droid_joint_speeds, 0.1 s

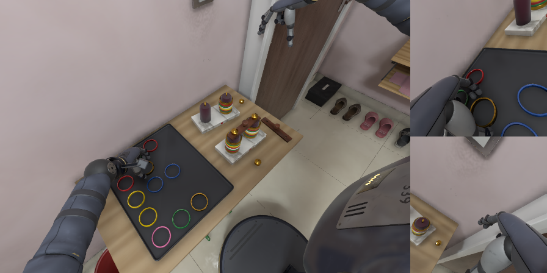R joints 61 69 -43 110 -114 82 -147, 540 -360 323, 0 0 -100, 100 0 0, 96, tips 15 -12 123, 24 105 124, 6 106 125, -10 40 66, -22 39 60. L joints 61 45 -86 74 92 -32 -12, 600 209 23, -9 -14 -99, -82 57 -1, 64, tips 15 -7 124, 24 -86 125, 6 -86 125, -10 -40 66, -21 -39 59. Torso joints 751. Base. Camera 209 222 645, 45 -35 -82, -65 -76 -3

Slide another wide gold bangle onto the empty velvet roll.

[0.00, -0.01, 0.00, -0.01, 0.00, 0.00, -0.01, 0.00, 0.000, 0.000, 0.000, 0.000, 0.000, 0.000, 0.000, 0.000, 0.000, 0.000, 0.000, 0.000, 0.000, 0.000, 0.000, 0.00, 0.00, -0.01, 0.01, -0.01, 0.00, 0.02, 0.33, 0.000, 0.000, 0.000, 0.000, 0.000, 0.000, 0.000, 0.000, 0.000, 0.000, 0.000, 0.000, 0.000, 0.000, 0.000, 0.000, 0.000, 0.000, 0.00]
